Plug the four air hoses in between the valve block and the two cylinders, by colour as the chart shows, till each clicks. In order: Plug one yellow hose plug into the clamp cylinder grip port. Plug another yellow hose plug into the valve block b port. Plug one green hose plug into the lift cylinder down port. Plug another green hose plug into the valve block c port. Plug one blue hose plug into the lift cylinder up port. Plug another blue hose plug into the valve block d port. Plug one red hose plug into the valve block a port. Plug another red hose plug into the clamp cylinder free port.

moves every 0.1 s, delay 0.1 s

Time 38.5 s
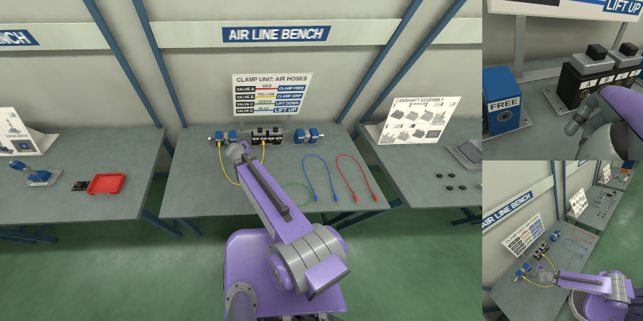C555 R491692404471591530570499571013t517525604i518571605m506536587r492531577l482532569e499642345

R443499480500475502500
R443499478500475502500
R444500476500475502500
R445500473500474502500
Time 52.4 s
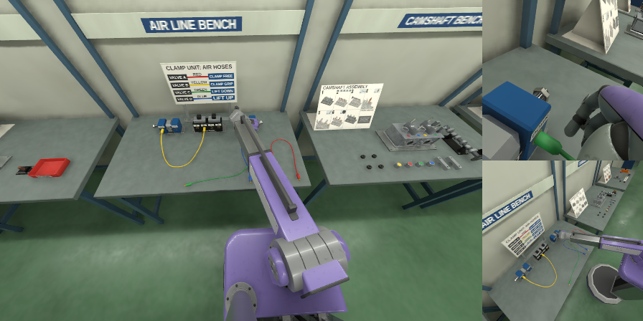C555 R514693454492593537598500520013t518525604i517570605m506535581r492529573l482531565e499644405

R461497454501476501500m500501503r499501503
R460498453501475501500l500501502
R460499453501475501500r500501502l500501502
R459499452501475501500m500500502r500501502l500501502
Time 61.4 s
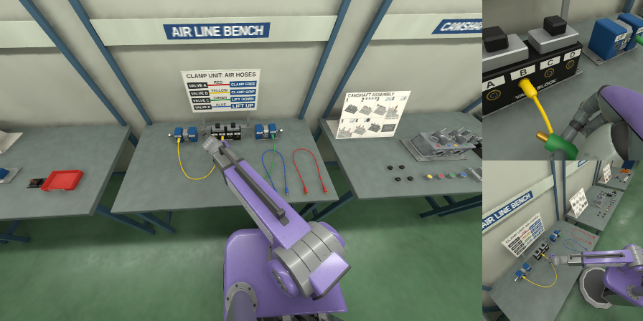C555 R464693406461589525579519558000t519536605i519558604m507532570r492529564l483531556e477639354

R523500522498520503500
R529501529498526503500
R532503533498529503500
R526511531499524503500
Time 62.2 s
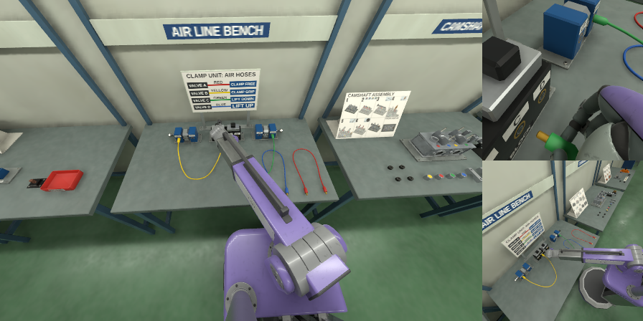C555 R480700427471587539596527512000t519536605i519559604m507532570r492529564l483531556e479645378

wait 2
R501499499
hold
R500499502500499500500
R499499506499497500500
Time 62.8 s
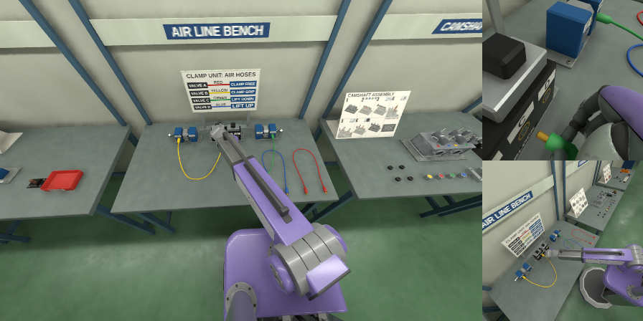C555 R480702428471587539596527512000t519536605i519559604m507532570r492529564l483531556e479646380

R499499509499496500500
R500499507
R500499505500499500500
R500499505
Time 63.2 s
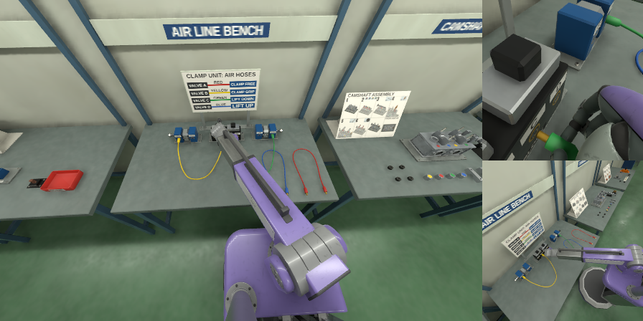C555 R479702431470588537595527515000t519536605i519559604m507532570r492529564l483531556e479646382

R500499507
R499499508t501527471
R497499510
R496500511
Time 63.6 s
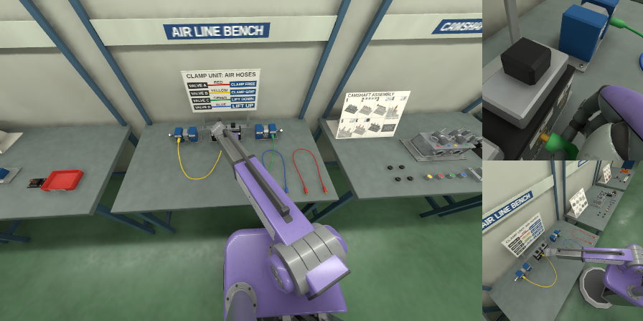C555 R479702433470588537595526515000t519536605i519559604m507532570r492529564l483531556e479646385

R496500512
R496501512t506526478i507474475
R496501511
hold
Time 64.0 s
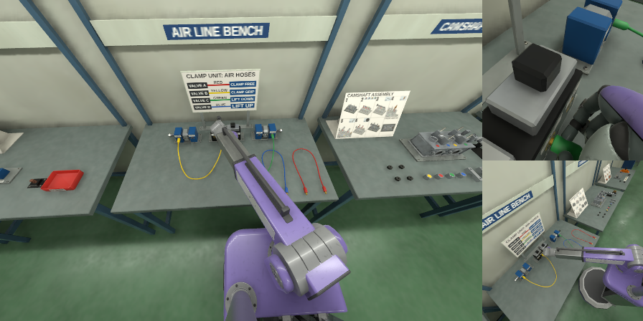C555 R478701437470588538595526515000t514537604i519560604m507532570r492529564l483531556e478646388

R498500506i507474478
R500500502
R501500499
R502500496
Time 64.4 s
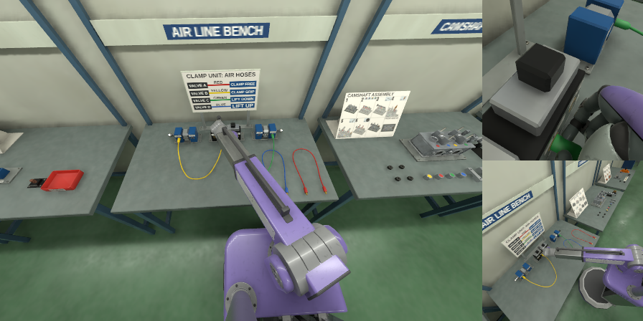C555 R478701436470587538595527515000t515537604i519560603m507532570r492529564l483531556e478646388

R502500495
hold
R502499497
hold
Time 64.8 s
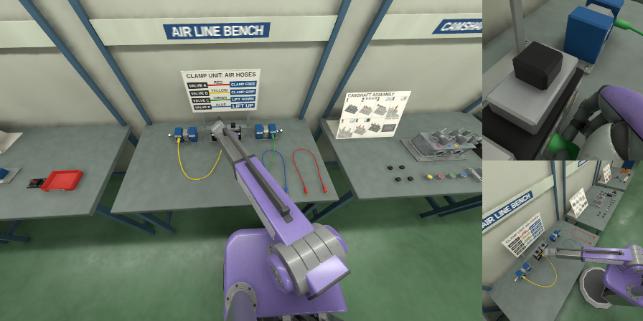C555 R479702435469588537595526516000t517536605i519559603m507532569r492529564l483531556e479646386

hold
R502499499t502515490i503485491r500500499
R501499501t499500500i500501500r500500499l501500500
Rt500499500r499500500l499500500
Rr499500500l500500501
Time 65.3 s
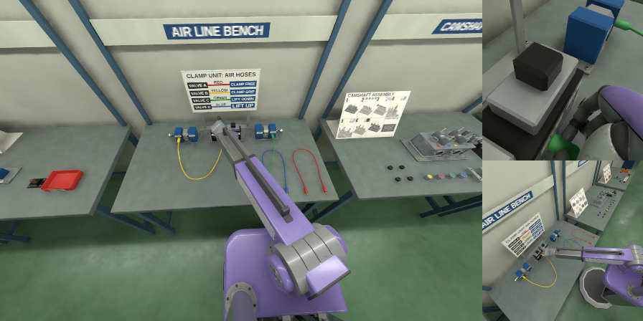C555 R479701436470588537595526516000t516536605i519561603m507532570r492529564l483531556e479646387

Rt501499499i500500499r500500499l500500501
Rt501499499i500501500r501500500l501500500
Rt500497499i499502500
R501496499t500496501i499503501
R501490497t500491500i499507502m500500503r499500504l500501504
R504483492500497500500t500492500i499508502m500502511r499499506l500500505
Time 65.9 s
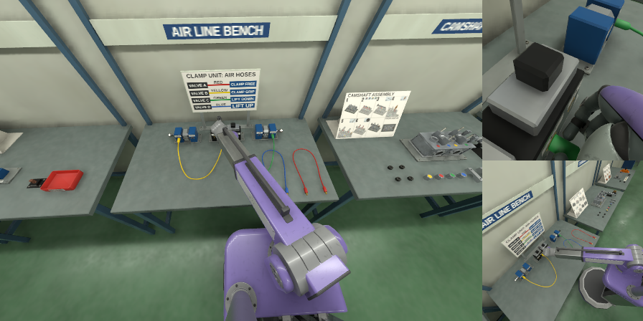C555 R479701436470588537595526515001t517532604i518563603m507532570r493529564l483531556e479646387

R509476486500491499500t500495499i499505501m500501508r499501509l500501510
R516478479500482499500m500502509l500500505
R522486472501474498500m499503508l500501508
R526493469501469498500m500501503r500501503l500501506
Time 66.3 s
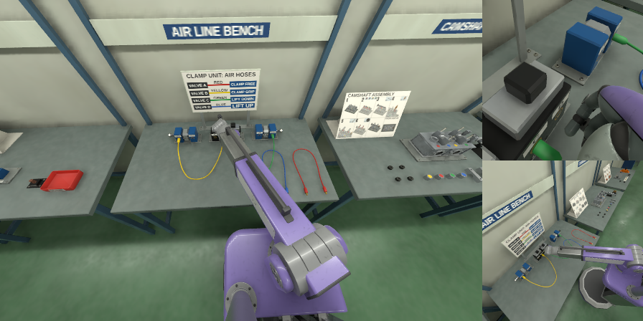C555 R482694430466588533593526528012t517525604i517570605m507534579r492529573l483531564e484639380

R527497468501467498500m500501503r500501503
R528498469501466498500m500501503r500501502
R528499470502465498500r499501501l500501502
R528498471502465499500
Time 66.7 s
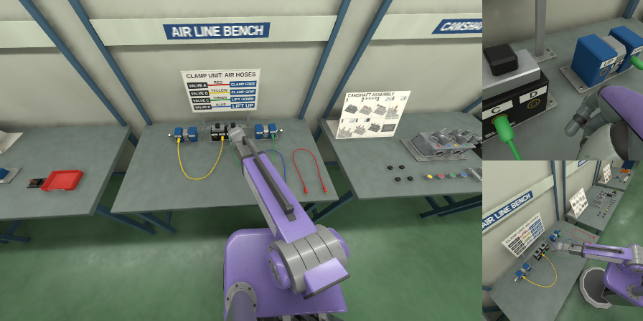C555 R492692417457589516572522566013t517525604i517570605m507535584r492531577l482532569e503638365

R529498471502465499500
R529499472502465499500
R529500472503464499500
R529500473503464499500m500500501
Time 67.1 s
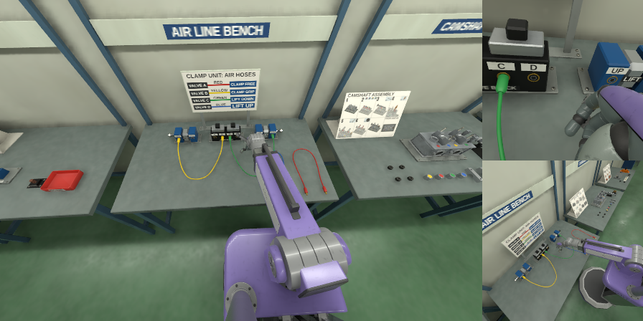C555 R503692405456590497532519593013t517525604i517570605m506536586r491532578l482532570e523638355

R528499473502464499500
R529499472502463499500
R529499470502463500500
R530500469502463499500
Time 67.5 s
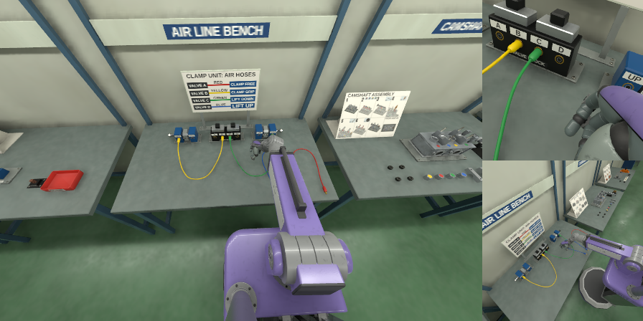C555 R514692394463591480484515598013t517525604i517570605m506536587r491532578l482532570e541638352

R530500468503463498500
R531499469504464497500
R533499470505464496500
R534501473507465494500
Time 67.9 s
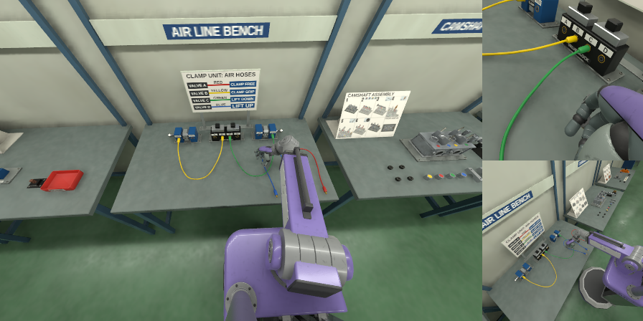C555 R527692381478593471439510578013t517525604i517570605m506536587r491532578l482532570e554638351

R536502477509465492500
R535505476508464493500
R531507472505464495500
R524511464499465497500
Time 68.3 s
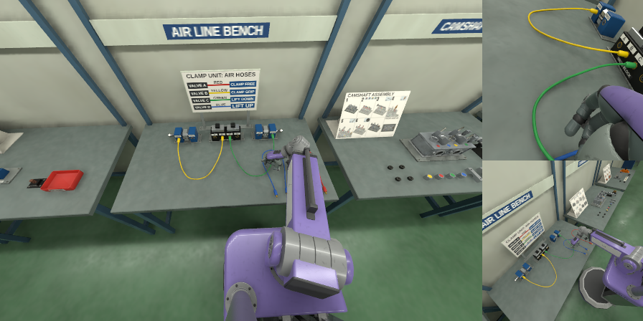C555 R541693371499598478410509542013t517525604i517570605m506536587r491532578l482532570e563637350

R517514456493467499500
R510515455488471501500
R506513460485476503500
R503510471485482503500
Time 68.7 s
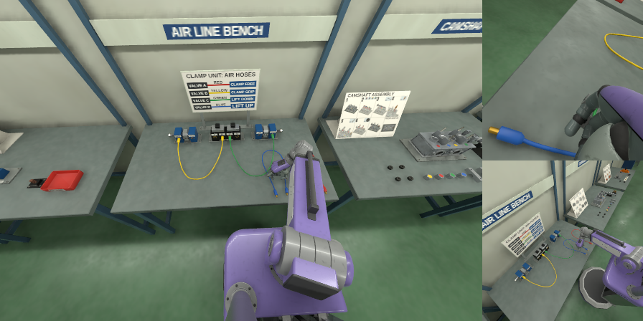C555 R549699355510596476400510498013t517525604i517570605m506536587r491532578l482532570e565642348

R501508485487489503500
R500505495491495502500
hold
hold
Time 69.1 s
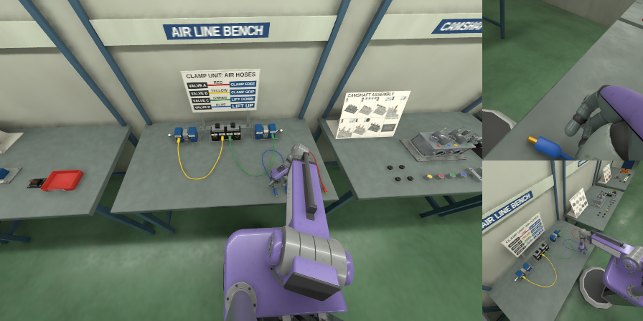C555 R550702346511592463402503479013t517525604i517570605m506536587r491532578l482532570e565648351

hold
R499501497499500500500
R497504494498501500500
R495509490497502500500
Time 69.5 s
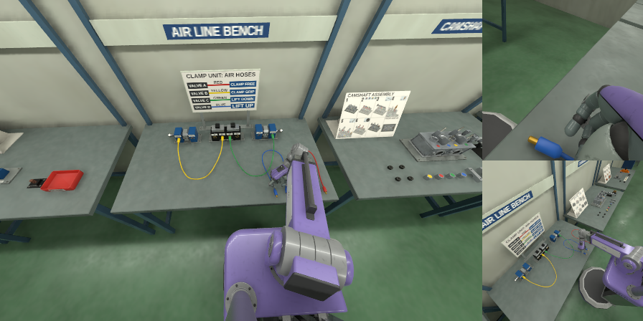C555 R549702346511592461402503479013t517525604i517570605m506536587r491532578l482532570e564649352

R493513488497502501500
R495518490497501501500
R498520495498501501500t500502500i500499500
R500517499499500501500t500505500i500496500
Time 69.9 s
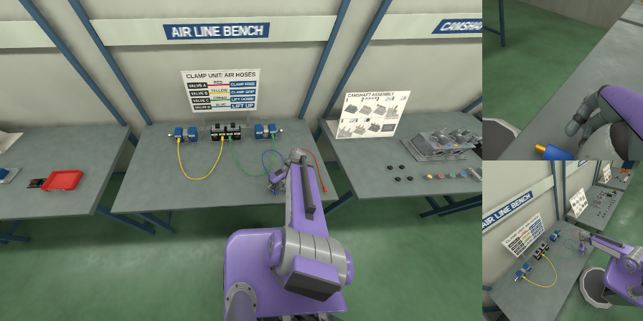C555 R547707342509590457402501481013t517525604i517570605m506536587r491532578l482532570e563654350

R500510500
R500504500t500504500i500496500
Ri500495500
Rt500502500i500495500
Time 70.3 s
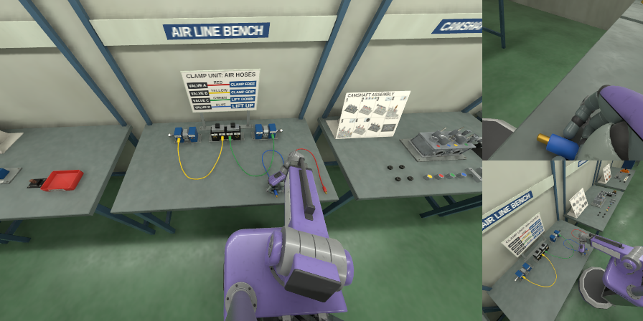C555 R547712342509589456402500481007t517529604i518566605m506536586r491532578l482532570e563659350

Rt500502500i501495499
Rt500503500i501495499
Rt500503500i501495499
Rt501503498i501495497
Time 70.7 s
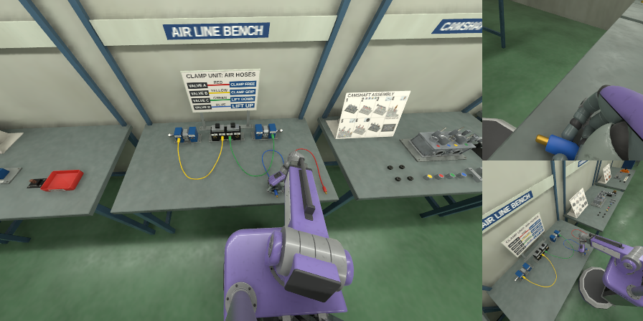C555 R547712342509590456402500481002t517532604i519561605m506536586r491532578l482532570e563659350

R501497500t502515492i503485490m500499497r501499496l501500498
R501492500501501500500t503525484i505478481m500498496l502499496
R503484504504503498500t503522486i505480484m500498496r500499496
R508477513509508496500t502521488i503483489m500498496r500499496l502499496
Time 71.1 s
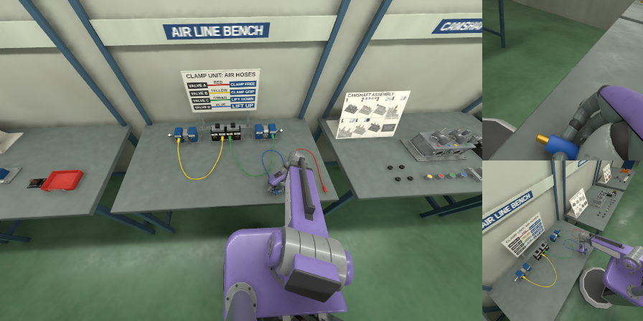C555 R547711342508590457402500482000t518533604i519558603m506535584r492531576l482532568e564657350

R516473524514513495500t502519488i502487493m500498496r500499496l501499496
R524471533516517494500t502520487i503486492m500499496r500499496l501499496
R530471538515520494500t503522483i503482487m500499496r500499496l501499496
R535471539514523495500t503524481i504479483m500499496r500499496l501500496
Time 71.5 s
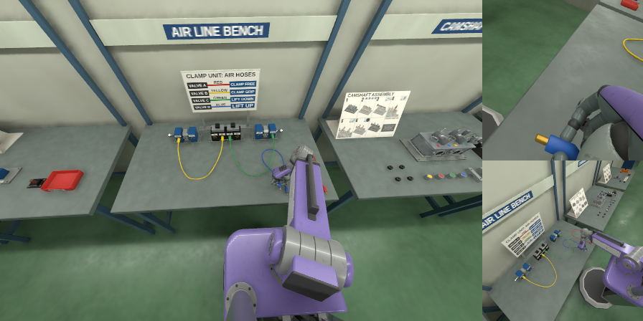C555 R553701351509595471400509498000t517534605i520558604m507533580r492530572l483530563e569645347

R539474535512526496500t504526478i505477481m500499496r500499496
R541478527510529498500t504528475i506476478m500499496r500499496
R542484519507532501500m500500496r500499496l500501498
R543489510503534504500r500500496
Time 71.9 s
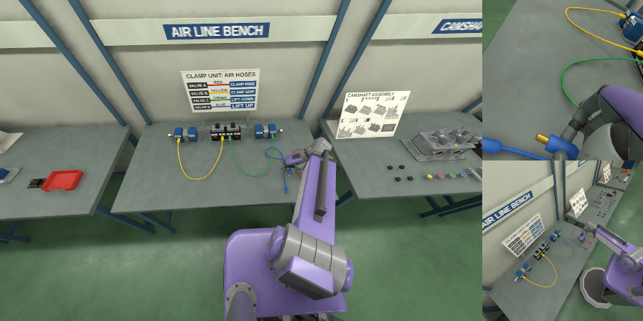C555 R567691366506599484407511535000t517535606i519558604m507532575r492529568l484530559e581634345

R540494506499535507500i506476479m500500497
R536497506496534510500
R526499511495534513500m500501498r500500497
R514500520495535514500
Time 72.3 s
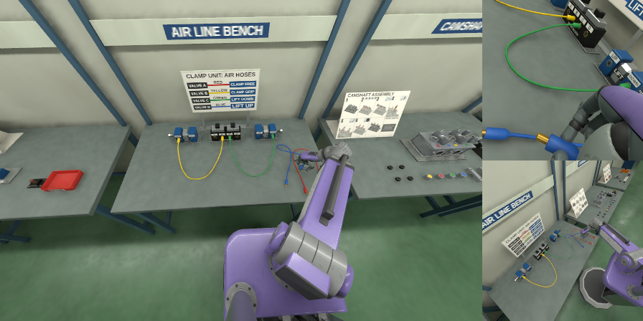C555 R582688369489598484433504574000t517535606i519558604m507532571r492529565l483531557e595633339

R500501528497535512500
R490501536498535510500
R482500541499534507500
R477500543500533505500
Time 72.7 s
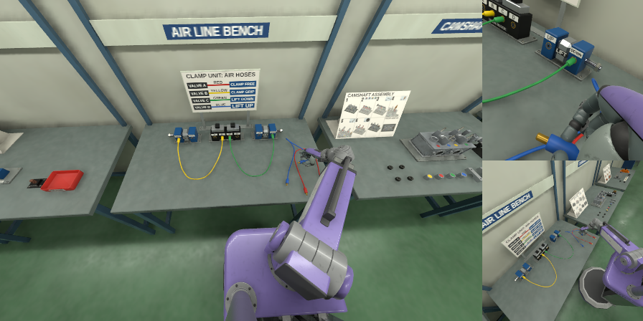C555 R583688380465593490475501597000t517536606i519558604m507533570r492528564l483531557e597637339

R472500542501532503500t504527473
R470500541501531501500
R467500538501531501500
R465500535501531500500
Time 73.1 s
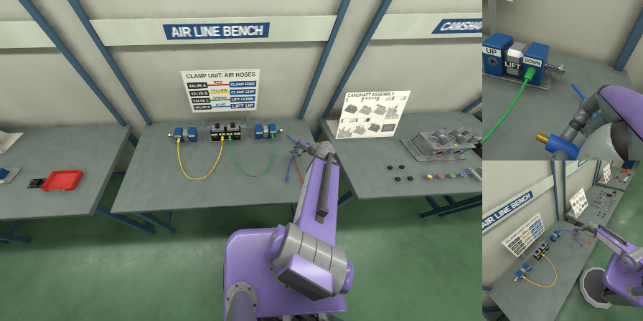C555 R573688398459591507520502598000t518536606i519558604m507533570r492528564l483531557e581637345

R463501530501531500500i506476480
R461501525502531499500
R459502520502530499500
R459502517501530499500
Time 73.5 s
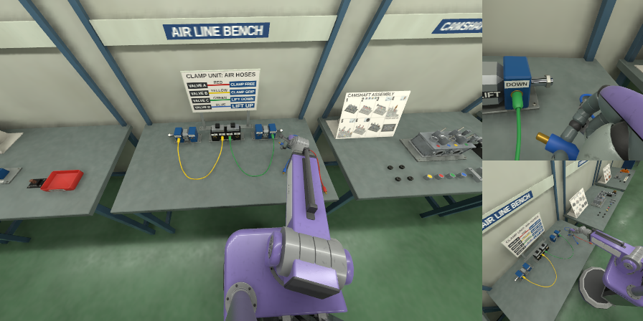C555 R560689411465591523559502581000t518536605i519558604m507533570r492528564l483531557e559638351

R460505516500530499500
R462507516501531499500
R463510517501531500500
R464514518500530500500
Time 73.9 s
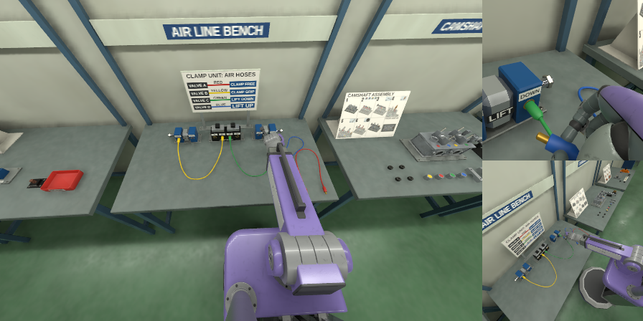C555 R544691418479591535587501550000t518536605i519558604m507533570r492528564l483531557e534640360

R469518521499526500500
R474520523500522500500
R483518522500515500500
R492514516t504527473i506476481
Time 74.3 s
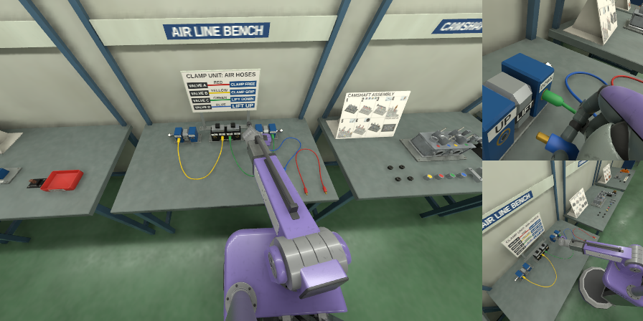C555 R532697427494591541599500515000t518536605i519558604m507533570r492528564l483531557e514647375

R499508509
R501503504
hold
hold
